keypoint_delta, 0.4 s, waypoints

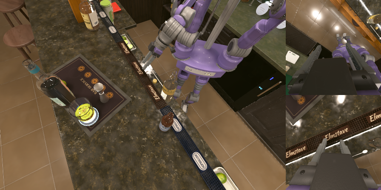R 20 619 518, -51 85 -16, -2 17 99, 42. L 589 339 369, 0 100 0, -96 0 29, 80. Camera 1734, 2 89 46, 100 -2 0

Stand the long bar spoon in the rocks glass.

R515515520513521536565522525 L500500500
